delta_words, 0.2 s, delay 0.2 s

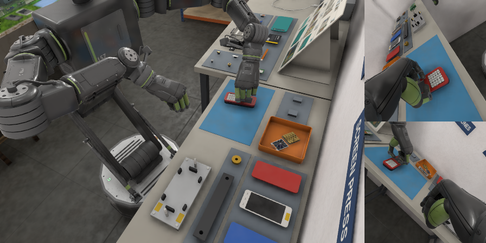R -58 562 578, 17 98 -4, 95 -18 -25, 0, tips 21 44 81, 17 48 124, 6 44 75, -10 40 66, -23 39 60. L 153 635 689, 1 100 -1, 35 1 94, 7, tips 17 -31 105, 18 -62 107, 7 -43 73, -10 -40 65, -22 -39 58. Base. Camera 655, -7 73 68, 100 9 0

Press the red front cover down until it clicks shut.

R right 0t500500500i500500500m500500500r500500500l500500500 L down 8 open 5t500503501i499496501m500500501r500500501l500500500 B500500500
